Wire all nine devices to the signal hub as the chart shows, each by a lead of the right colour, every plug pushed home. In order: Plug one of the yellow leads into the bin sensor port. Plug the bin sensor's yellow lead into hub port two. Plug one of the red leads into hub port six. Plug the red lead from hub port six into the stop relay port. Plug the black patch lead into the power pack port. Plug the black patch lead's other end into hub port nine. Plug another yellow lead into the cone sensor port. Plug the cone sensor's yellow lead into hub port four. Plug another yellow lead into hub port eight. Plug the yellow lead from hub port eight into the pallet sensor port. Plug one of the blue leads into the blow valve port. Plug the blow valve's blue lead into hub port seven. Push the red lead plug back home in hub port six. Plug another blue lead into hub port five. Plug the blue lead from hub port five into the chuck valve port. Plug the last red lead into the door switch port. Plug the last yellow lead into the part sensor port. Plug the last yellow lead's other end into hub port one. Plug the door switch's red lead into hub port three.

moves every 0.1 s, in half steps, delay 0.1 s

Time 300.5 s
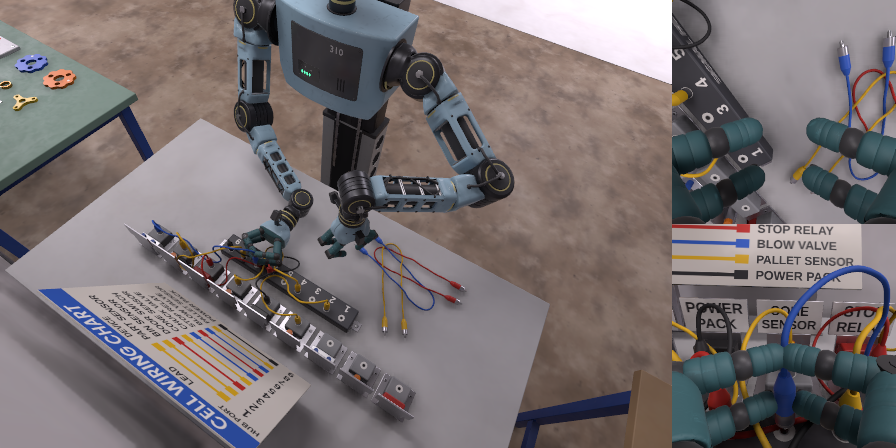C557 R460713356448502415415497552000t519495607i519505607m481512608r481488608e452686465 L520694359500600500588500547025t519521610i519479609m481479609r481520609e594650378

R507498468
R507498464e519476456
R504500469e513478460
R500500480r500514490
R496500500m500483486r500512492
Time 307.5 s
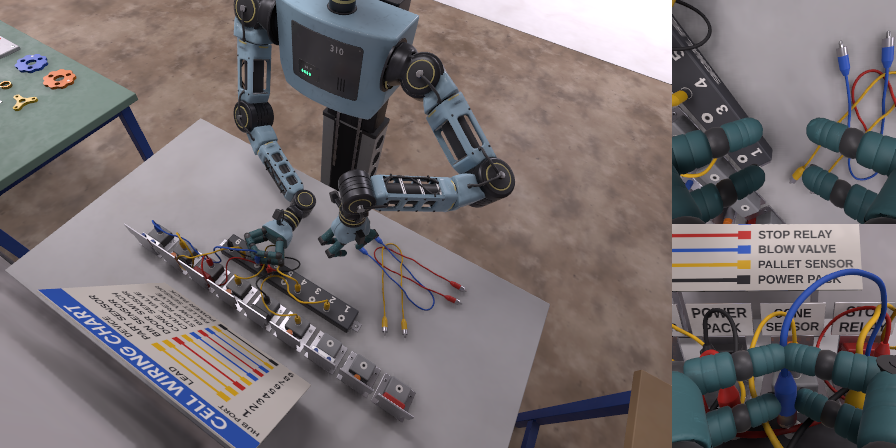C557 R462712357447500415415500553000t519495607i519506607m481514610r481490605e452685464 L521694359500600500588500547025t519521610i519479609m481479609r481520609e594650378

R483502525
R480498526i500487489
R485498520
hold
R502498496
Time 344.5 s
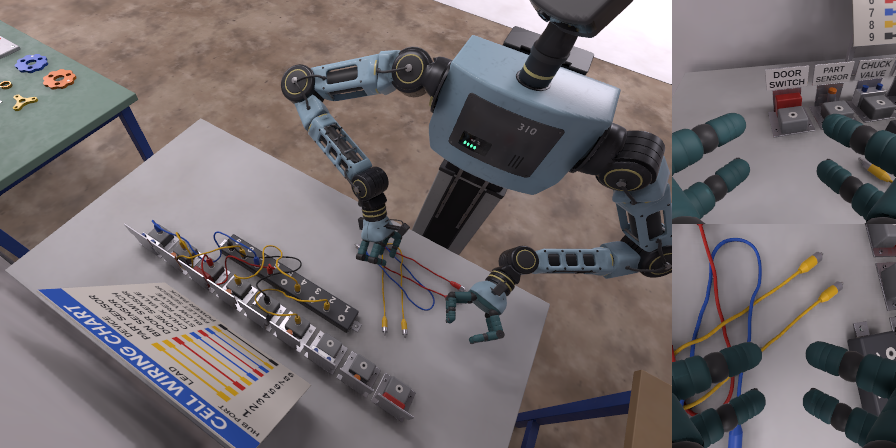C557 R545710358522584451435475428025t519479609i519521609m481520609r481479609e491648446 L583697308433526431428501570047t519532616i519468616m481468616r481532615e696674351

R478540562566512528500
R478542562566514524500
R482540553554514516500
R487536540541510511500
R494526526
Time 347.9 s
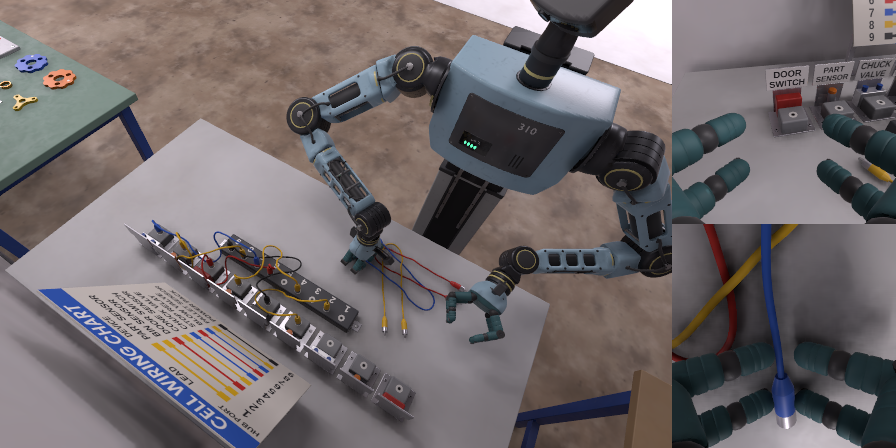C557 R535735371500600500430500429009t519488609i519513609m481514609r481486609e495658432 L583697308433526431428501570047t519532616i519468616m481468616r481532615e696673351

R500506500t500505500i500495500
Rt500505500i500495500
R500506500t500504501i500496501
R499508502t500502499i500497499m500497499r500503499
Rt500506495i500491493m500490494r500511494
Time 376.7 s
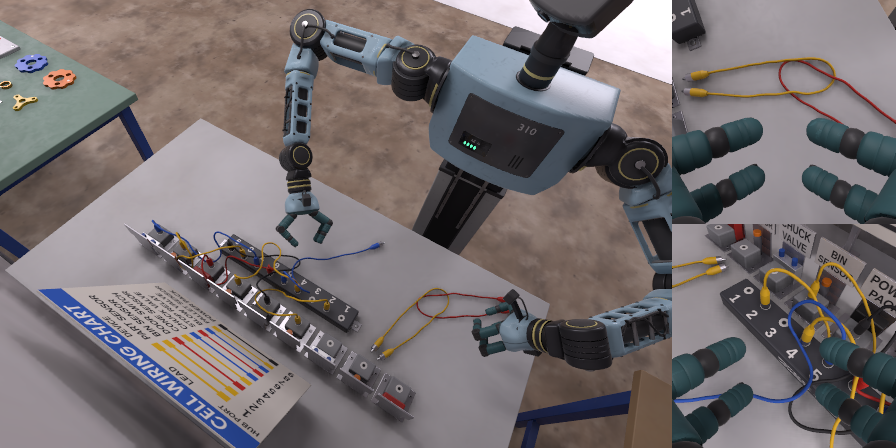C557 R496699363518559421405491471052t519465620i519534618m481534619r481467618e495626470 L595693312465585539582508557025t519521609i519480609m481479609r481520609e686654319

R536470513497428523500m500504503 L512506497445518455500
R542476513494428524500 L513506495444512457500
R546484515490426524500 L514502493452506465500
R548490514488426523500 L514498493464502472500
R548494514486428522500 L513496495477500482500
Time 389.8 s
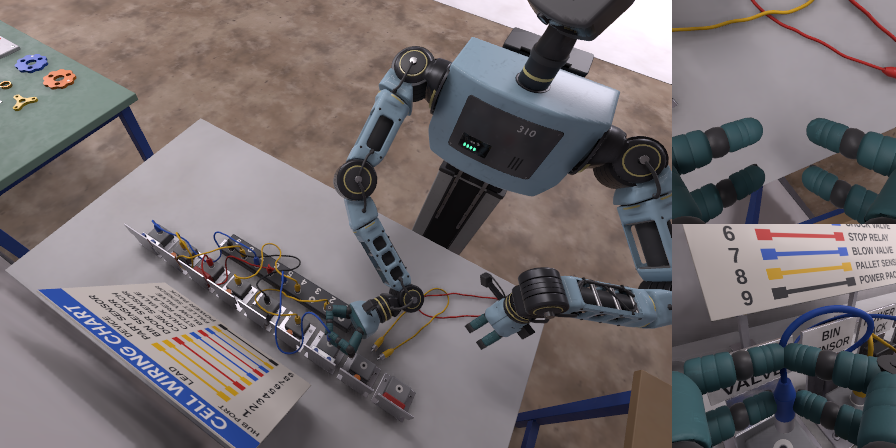C557 R508707307411507455455500589000t519495607i519506607m481513608r481488607e523660385 L599694309500600500589500546025t519521609i519480609m481479609r481520609e674653313

R501512503
R502514501503500499500
R502514501
R504514502
R501514503
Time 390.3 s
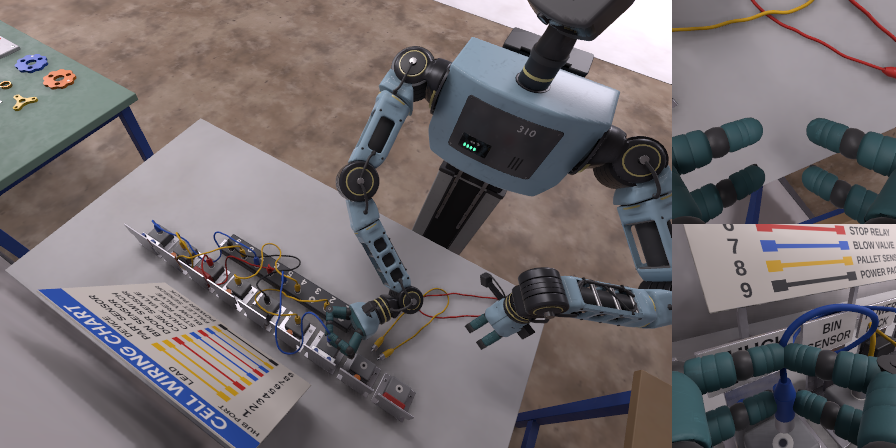C557 R508710306411508455455500589000t519495607i519506607m481513608r481488607e524661385 L599694309500600500589500546025t519521609i519480609m481479609r481520609e674653313

R500514504
R498512504
R499512502
R501512503502498496500
R503512503504498491500
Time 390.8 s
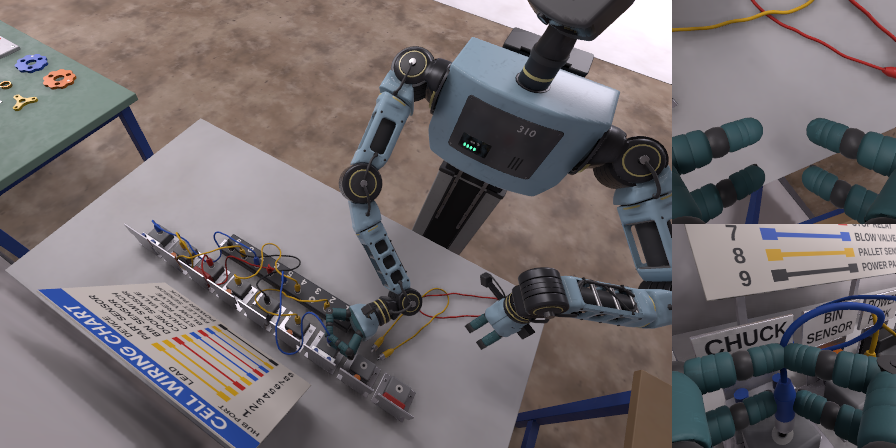C557 R508713307411508456455499589000t519495607i519506607m481513608r481488607e526663385 L599694309500600500589500546025t519521609i519480609m481479609r481520609e674653313

R502514505505500489500
R501516507504500491500
R501518507
R500520504
R500520504
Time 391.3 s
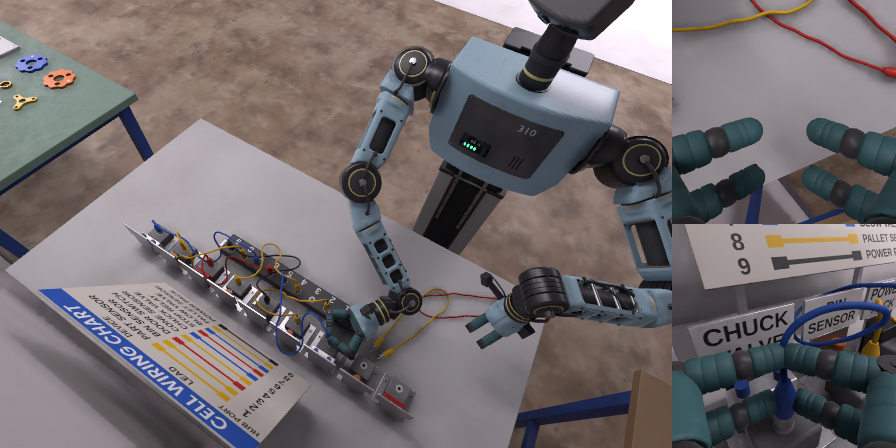C557 R508715307412513455455500589000t519495607i519506607m481512608r481488608e526663385 L599694309500600500589500547025t519521609i519480609m481479609r481520609e674653313

hold
R500508504
R500502506
R500500504
Rr500516488
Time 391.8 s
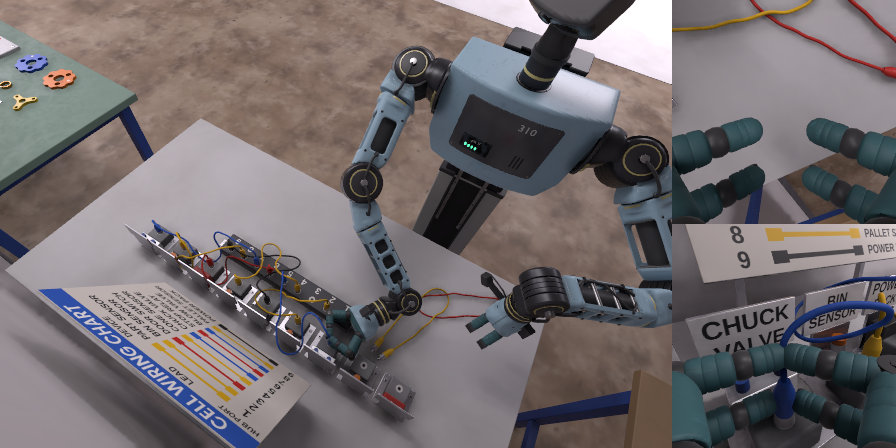C557 R508716307412514455455500589000t519495607i519506607m481512608r481488608e526663385 L599694309500600500589500546025t519521609i519480609m481479609r481520609e674653313

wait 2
Rt500508494i500488490r500515488
R498500504t500502497i500494494m500490492r500510492
Rt500492501i500506500m500501498r500499499
Rt500488501i500514502m500508500r500492501
R500500504t500488502i500516502m500509500r500491501
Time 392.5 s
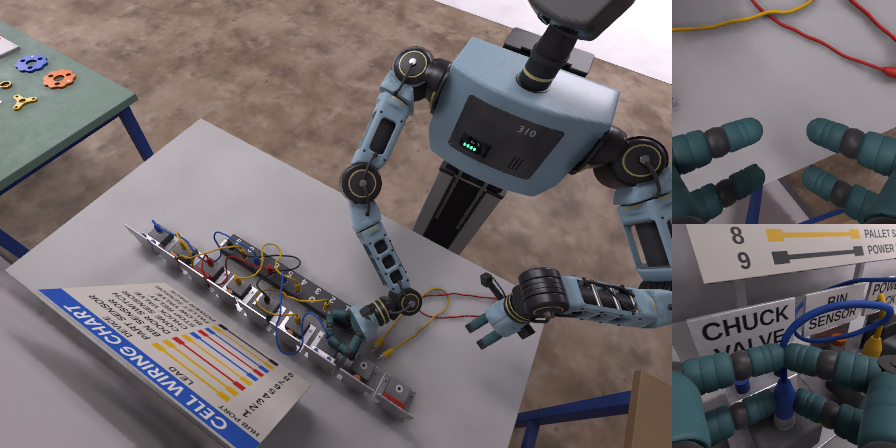C557 R508716307412514455455500589000t519493607i519507607m481513609r481487608e526663385 L599694309500600500589500546025t519521609i519480609m481479609r481520609e674653313

Rt500488502i500514502m500508501r500491501
R503498503t500494501i500506501m500504501r500496500
R507498505i500501500m500501500r500499500
R513496510i500499500r500501500
R523496516t500501500
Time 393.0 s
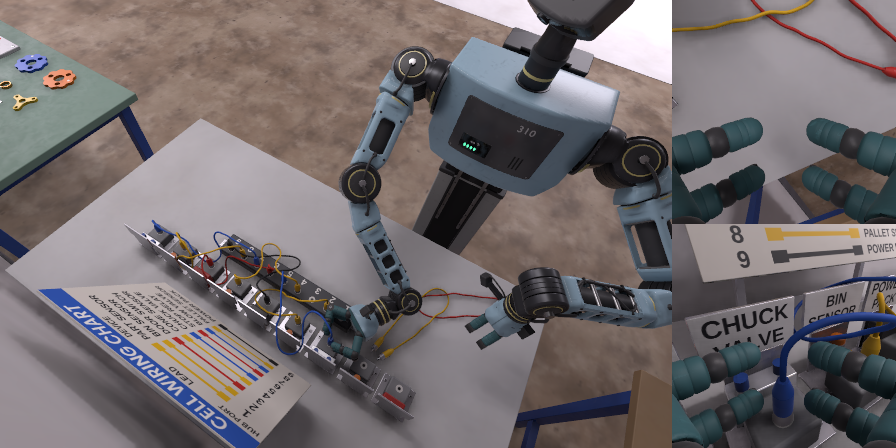C557 R509716307412514455455500589027t519479609i519522609m481521609r481478609e526663385 L599694309500600500589500546025t519521609i519480609m481479609r481520609e674653313

R547490528502500496500
R567484537507498490500
R569478538514492473500e466478509
R558474533522488457500
R540472523523484445500
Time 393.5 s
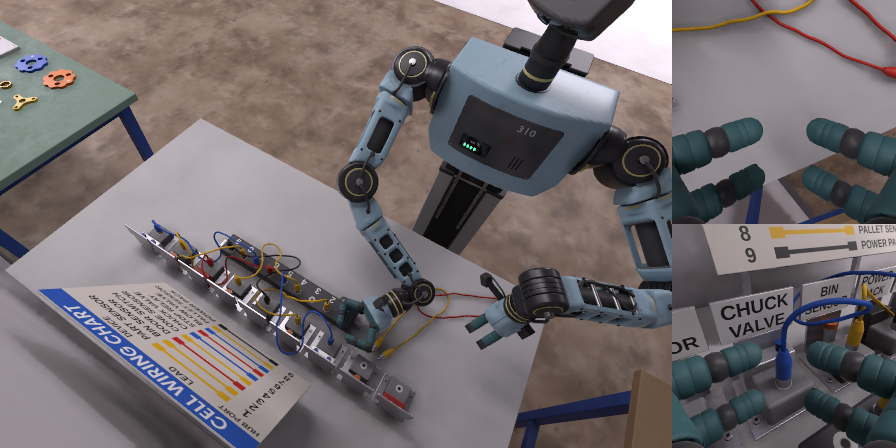C557 R518714312414521454453500588025t519479609i519521609m481521609r481479609e523662386 L599694309500600500589500546025t519521609i519480609m481479609r481520609e674653313

R526470515521482435500
R517472511512482431500
R509474508504486428500
R508478508497490425500
R506480507495496424500
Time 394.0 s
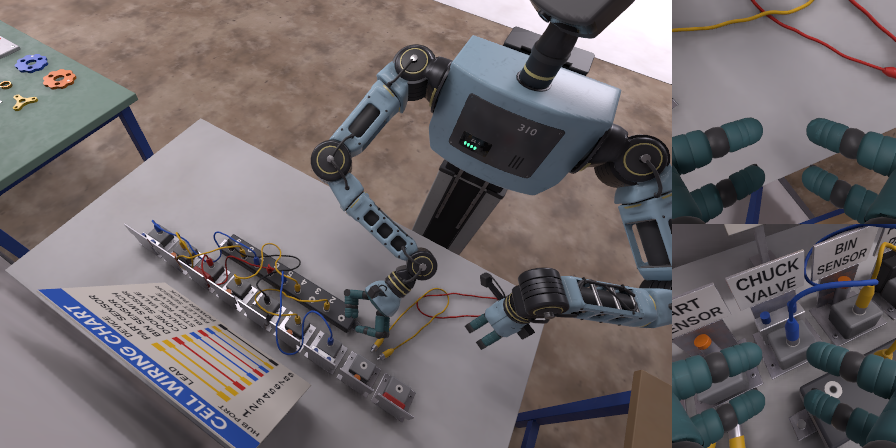C557 R525710315436559450445511583025t519479609i519521609m481521609r481479609e508655394 L599695309500600500589500546025t519521609i519480609m481479609r481520609e674652313

R505482509494502422500
R503482508496506422500
R502484510496512422500
R503484512497516425500
R505486515501522426500
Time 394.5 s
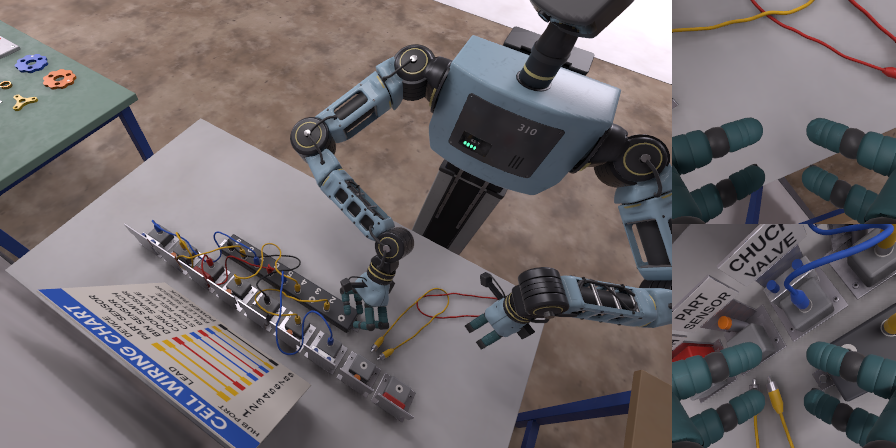C557 R527708316473581448460539583025t519479609i519521609m481521609r481479609e498652407 L599694309500600500589500546025t519521609i519480609m481479609r481520609e674652313

R506486518502528429500
R507486520505534431500
R508486523509538432500
R508488527514540436500
R509488530518542438500
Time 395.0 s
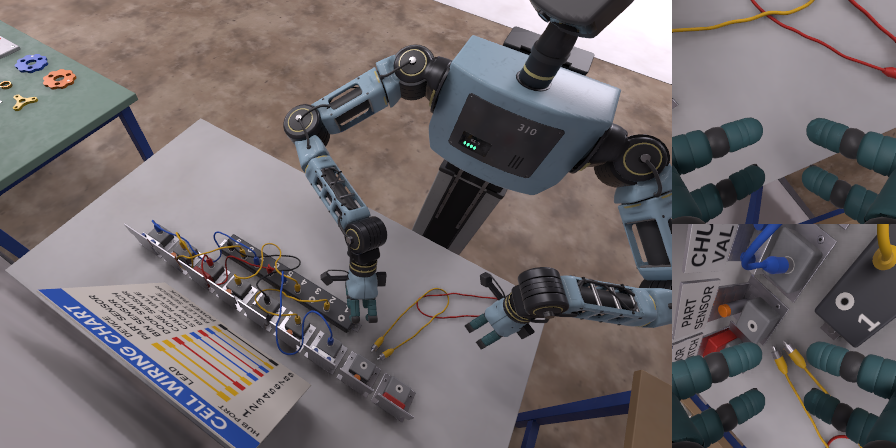C557 R528706320505587452499548587025t519479609i519521609m481521609r481479609e494652416 L599694309500600500589500546025t519521609i519480609m481479609r481520609e674652313

R509488534520544441500
R510488537523548445500
R510490543526550448500
R511490546529552452500
R511492550531552457500
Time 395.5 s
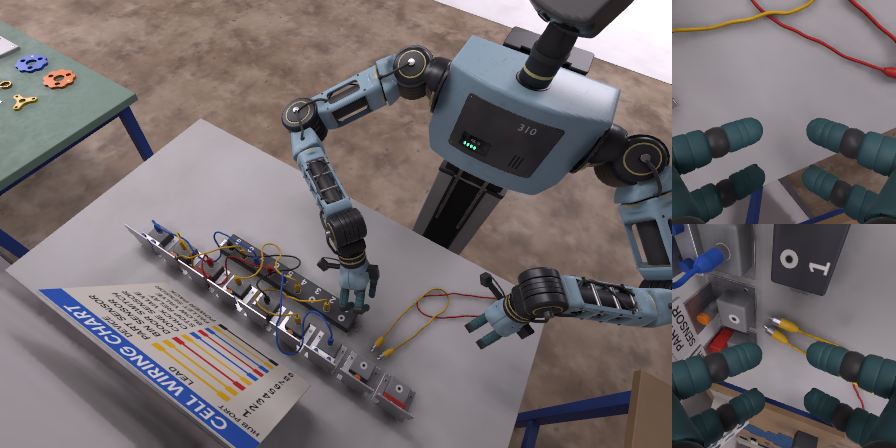C557 R531703326526587458544528586025t519479609i519521609m481521609r481479609e493652422 L599694309500600500589500546025t519521609i519480609m481479609r481520609e674652313

R511492550532554459500
R511492550533556464500
R510492548533558468500 L503500503
R510492543533558473500 L508504508
R512492540532560475500 L515514515500496500500
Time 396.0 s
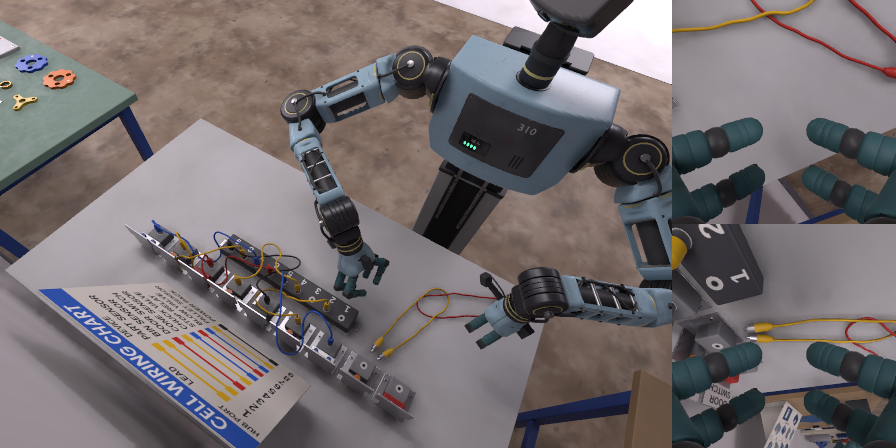C557 R533702336536586465577494564025t519479609i519521609m481521609r481479609e492652429 L599694309500600500589500546025t519521609i519480609m481479609r481520609e674652313

R511490535533562479500 L528528527499482502500
R511490531532562481500 L536544537499466502500
R511488524532562485500 L541550541499450502500
R510488522531562489500 L541552541500440500500
R510488517529562493500 L540548539500434500500
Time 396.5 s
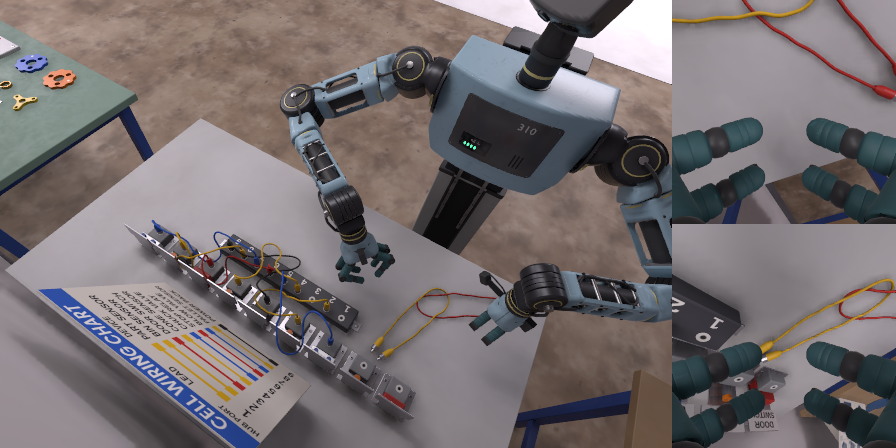C557 R535700343535589469593471523025t519479609i519521609m481521609r481479609e491651433 L604700314499600500581501559025t519521609i519480609m481479609r481520609e680654316

R508488516529564497500 L537546535500432500500
R507488514529564499500 L538544533501430498500
R508488512530564502500 L539544532501430498500
R507486509528564505500 L541542532500430500500
R507486509529564508500e506500455 L543542531498430499500
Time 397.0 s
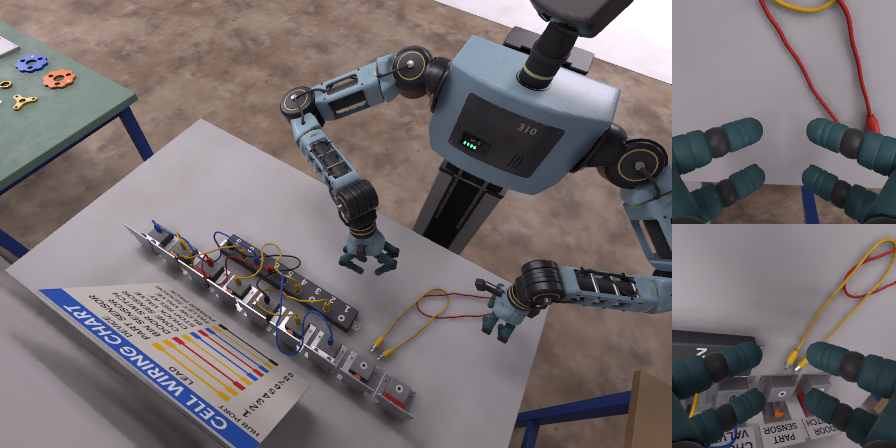C557 R536698346525593474592469475025t519479609i519521609m481521609r481479609e491652430 L611710321500600500545500589025t519521609i519480609m481479609r481520609e688655322

R507488509530564511500 L547540533498430499500
R505488509531564513500 L551542533500430500500
R504488510532562516500 L556546537500432500500
R502486512532560516500 L560546538502438501500
R501488518527548514500 L552542537502452501500
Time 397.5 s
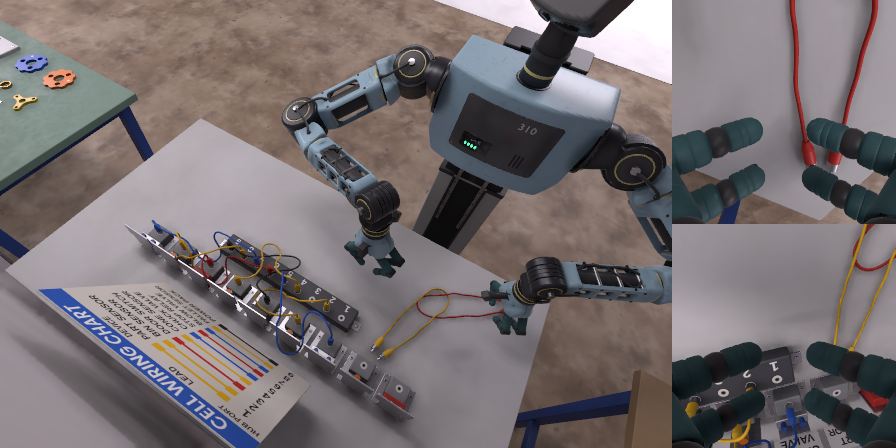C557 R537696348509599487572485432025t519479609i519521609m481521609r481479609e493652420 L621719327500600499497501600025t519521609i519480609m481479609r481520609e696654327

R500492522521534511500 L543532531500468500500
R500494520512520507500 L526520522
hold
hold
hold
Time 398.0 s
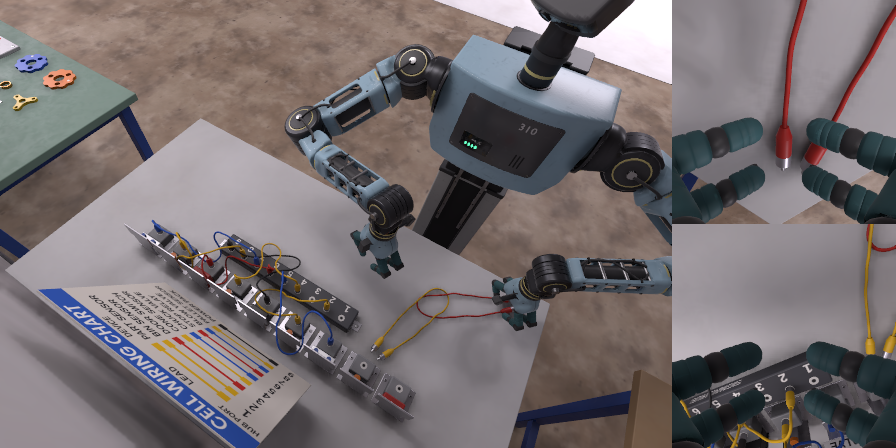C557 R537694351500600500554500416025t519479609i519521609m481521609r481479609e495652414 L628725333500600499475501597025t519521609i519480609m481479609r481520609e702650331

R499500502
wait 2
L503518499502500501500
L503536493502502501500
L505546483
L506544476
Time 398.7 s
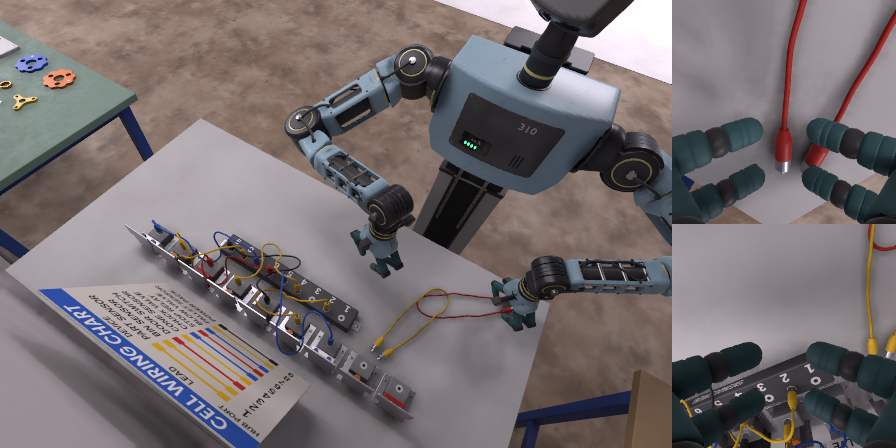C557 R537694351500600500554500416025t519479609i519521609m481521609r481479609e495652414 L629728332500600500475500597025t519521609i519480609m481479609r481520609e702651331

L508530475
L507518479
L505512489r500501501
L500510500t500495500i500505500m500505500r500496501
L500510504r500500501
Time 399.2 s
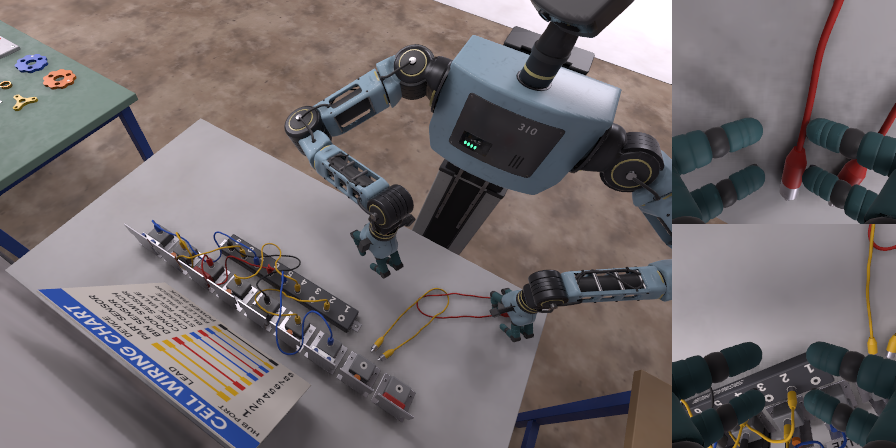C557 R537694351500600500554500416025t519479609i519521609m481521609r481479609e495652414 L630734328500600501476499597025t519521609i519480609m481479609r481520609e701652331

Lt500495500i500505500m500505500
L501504503t500495500i500505500m500505500r500502500
L501504503t500495500i500505500m500505500
Lt500495500
L501506503t500495501i500504501m500504501
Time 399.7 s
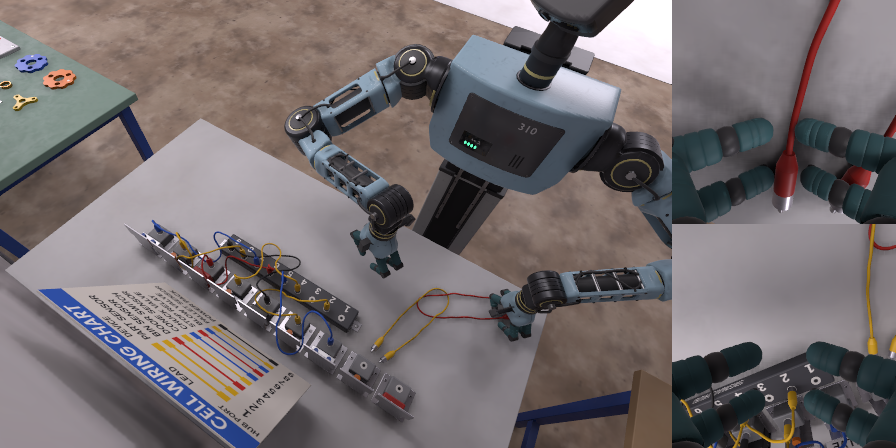C557 R537694351500600500554500416025t519479609i519521609m481521609r481479609e495652414 L630735328500600500476500597010t519513609i519487608m481486608r481519609e701653332

Lt500496501i500504501m500504501
L501506503t500496501i500504501m500504501
Lt500496501i500504501m500499501
L501508503t500495501i500504501
Lt500501500i500505500
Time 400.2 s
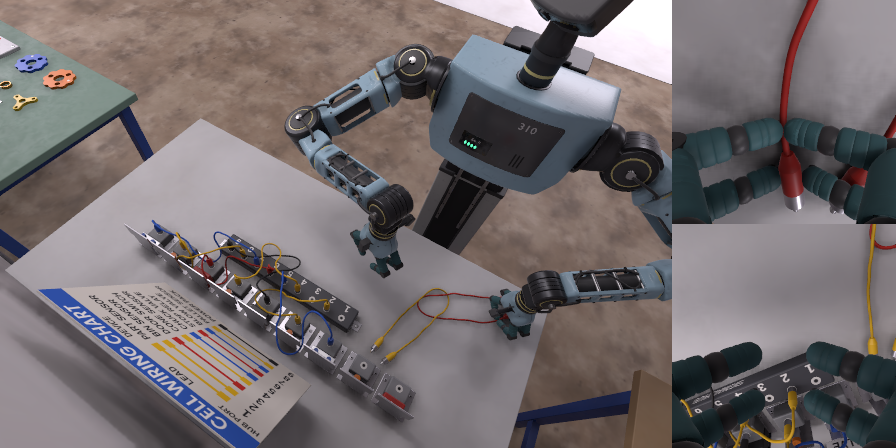C557 R537694351500600500554500416025t519479609i519521609m481521609r481479609e495652414 L630735328500600500476500597000t519507609i519491609m481491609r481520608e701653332

Lt500497497i500506496m500507496r500493497
Lt500493494i500512491m500513491r500487492
Lt500489491i500516486m500517486r500482488
Li500515487m500515488r500484489
hold
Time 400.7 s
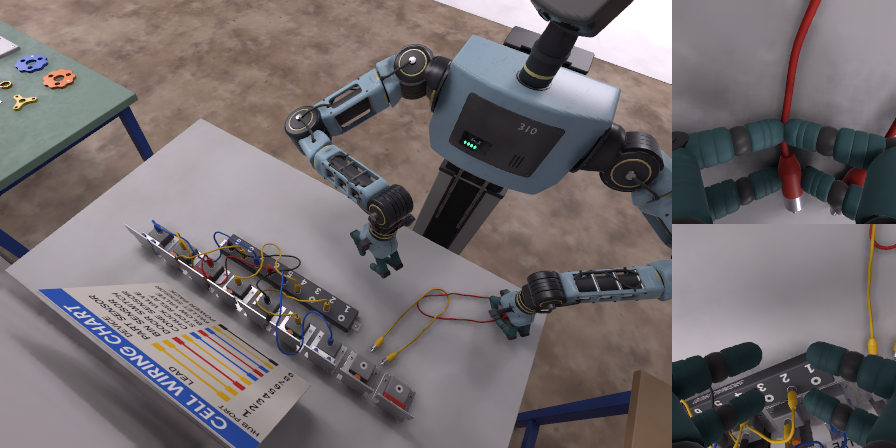C557 R537694351500600500554500416025t519479609i519521609m481521609r481479609e495653414 L630735328500600500476500597000t519506608i519493608m481492607r481517607e701653332

Li500514488r500485490
L501504503t500491493i500513489m500514489r500486490
L501500503t500497497i500507494m500507494r500490495
L501498503t500507500i500496499m500496499r500496499e496498494
Lt500510502i500489502m500490502r500500502e496498494
Lt500512502i500488502m500490502r500501502
L499500502t500509502m500491502r500502502
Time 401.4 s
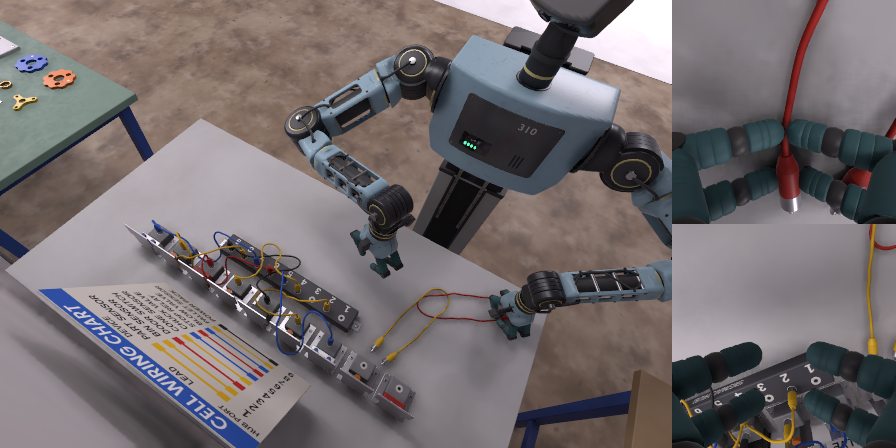C557 R537694351500600500554500416025t519479609i519521609m481521609r481479609e495653414 L630735328500600500476500597004t519511607i519490607m481488607r481516607e701653331

Lt500507501i500494501m500493501
Lt500505501i500496501m500495501
Lt500497501i500503501m500503501r500496501
L501504503
L502506501r500495500
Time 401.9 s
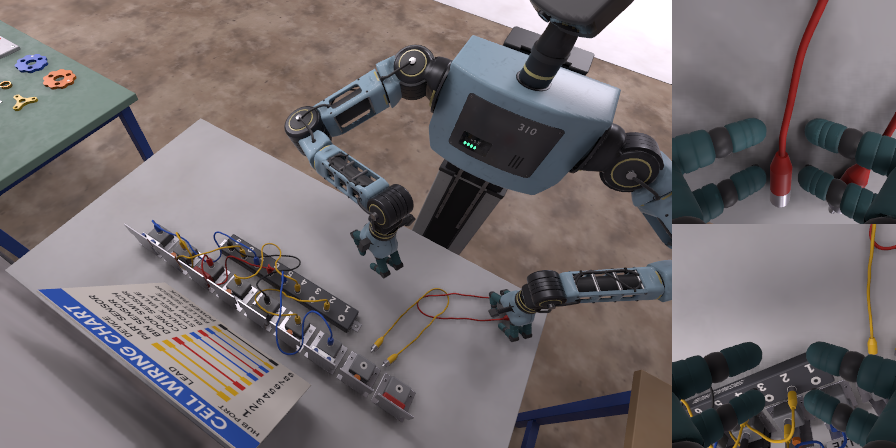C557 R537694351500600500554500416025t519479609i519521609m481521609r481479609e495653414 L630735328500600500476500597021t519520609i519482609m481480609r481517609e701652331

L502508501t500495500i500505500m500505500r500495500
L502508501t500495500i500505500m500505500r500495500
Lt500495500m500499500r500501500
L502510501t500496501i500504501
Lt500496501i500504501
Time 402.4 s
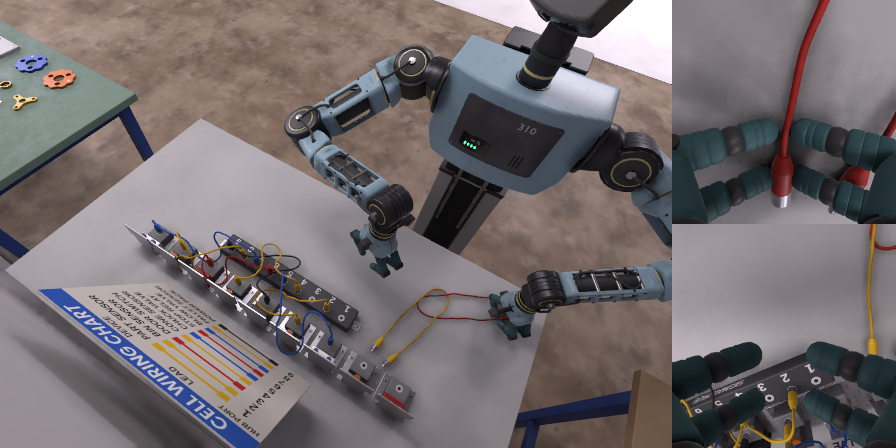C557 R537694352500600500554500416025t519479609i519521609m481521609r481479609e495653414 L630735328500600500476500597006t519511609i519489608m481485608r481512609e701652331

Lt500496501i500504501m500499501
L502510501t500498501i500502501
L502512501501500498500t500498498i500504497m500505498r500495498
Lt500494495i500511492m500511493r500489493
Lt500490492i500515487m500516488r500484488
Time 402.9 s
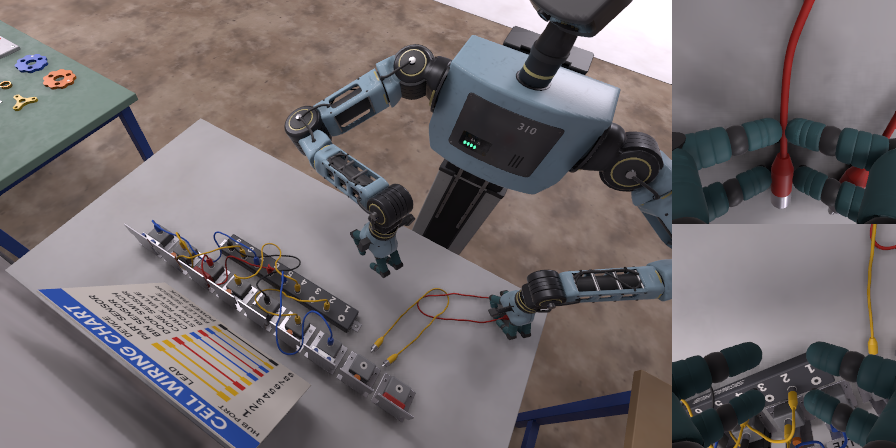C557 R537694352500600500554500416025t519479609i519521609m481521609r481479609e495653414 L630735328499600500476500597001t519508608i519491608m481485608r481513608e701652331

hold
Li500514489m500514490
Lr500486490
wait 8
L502502501
L502496501
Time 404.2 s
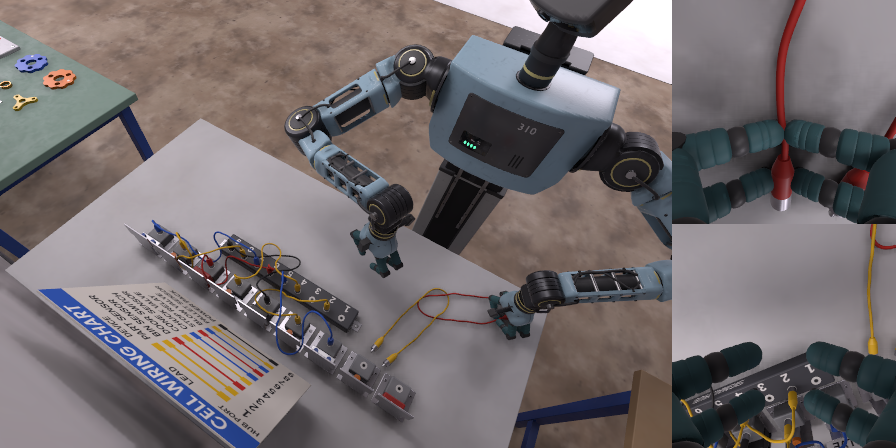C557 R537694352500600500554500416025t519479609i519521609m481521609r481479609e495653414 L629736328500600500476500597000t519507607i519492606m481487606r481511607e701653331

L502486501
L499472502
L494450504
L485430505
L467406506504506502500
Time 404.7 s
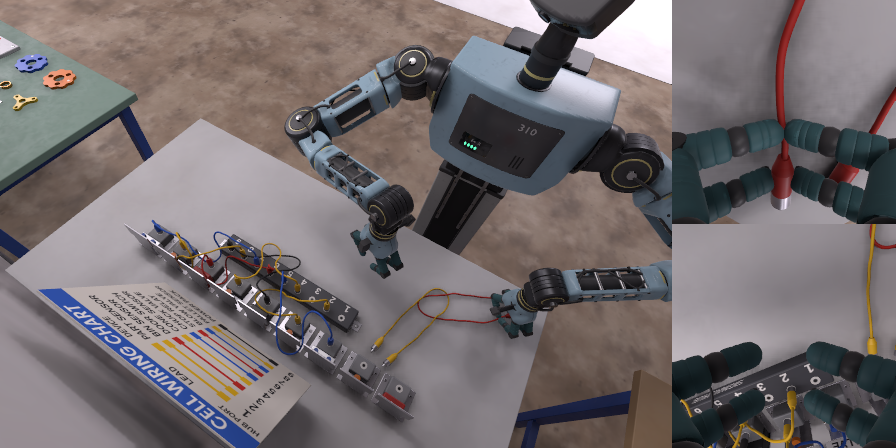C557 R537694351500600500554500416025t519479609i519521609m481521609r481479609e495653414 L629731328500600500476500597000t519507607i519492607m481487607r481511607e701651331

L448388504507512503500
L430378501515520506500
L418376498521526511500
L416374497526532520500
L421374497528536525500i500514489
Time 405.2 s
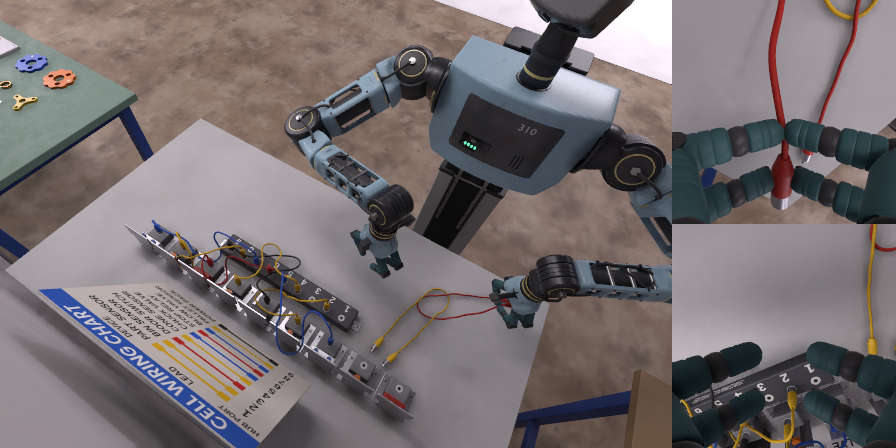C557 R537694351500600500554500416025t519479609i519521609m481521609r481479609e495653414 L617708328496600508486491599000t519507607i519492607m481487607r481511607e697651326

L432372497529536534500
L442372499531536539500
L454370502531536546500e496474483
L463370506528534551500e506474492
L474370511527532555500
